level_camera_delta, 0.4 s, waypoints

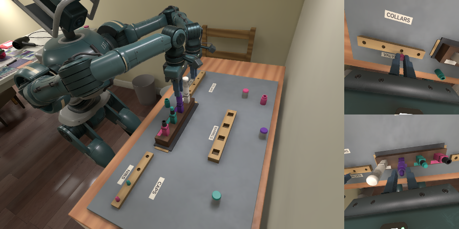R -24 448 620, -1 100 0, -35 0 -94, 23. L 49 516 835, 0 100 0, -44 0 -90, 10. Base. Camera 604, -7 67 74, 99 11 0

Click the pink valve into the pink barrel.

R500489499500500500500 L496490491500501500490 B500500500
